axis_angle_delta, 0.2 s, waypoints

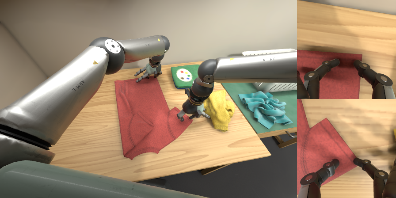R 486 -127 19, 0 0 -100, 39 -92 0, 29, tips 0 -25 145, 23 103 129, 0 22 146, -23 102 129. L 763 102 20, 31 14 -94, 39 -92 0, 29, tips 0 24 145, 23 -102 129, 0 -22 146, -23 -102 129. Base. Head 10 52. Camera 130 12 600, 60 11 -79, 17 -99 0

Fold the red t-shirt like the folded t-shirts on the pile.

right position: 0.0 0.0 -0.4; gripper: 3.0; thumb: 0.0 0.0 0.0; index: 0.0 0.0 0.0; middle: 0.0 0.0 0.0; ring: 0.0 0.0 0.0
left position: 0.1 0.0 -0.3; gripper: 2.9; thumb: 0.0 0.0 0.0; index: 0.0 0.0 0.0; middle: 0.0 0.0 0.0; ring: 0.0 0.0 0.0
base: 0.0 0.0 0.0
